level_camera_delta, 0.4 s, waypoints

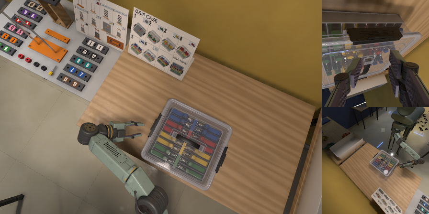R -113 871 105, 74 65 15, 12 -35 93, 42. Base. Camera 1090, 0 97 24, 100 0 0

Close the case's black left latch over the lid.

R500501500501499499527 B500500500
